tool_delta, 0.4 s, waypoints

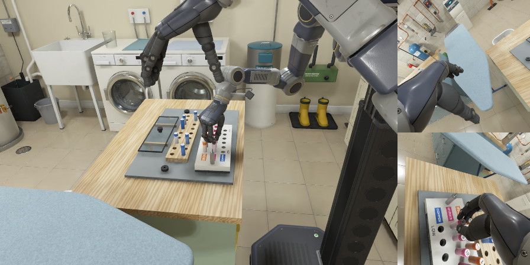R 31 527 848, 0 100 0, -72 0 -69, 8, tips 15 35 124, 24 58 125, 6 59 125, -10 42 56, -22 42 51. L -31 155 464, 0 100 0, 99 0 -15, 96, tips 15 12 123, 21 -106 124, 4 -106 125, -13 -107 122, -28 -104 102. Base. Camera 627, -2 50 86, 100 5 0

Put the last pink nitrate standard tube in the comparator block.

R500500511500500500505t500497500i500503500m500503500r500500500l500500500 L500500500500500500500 B500500500
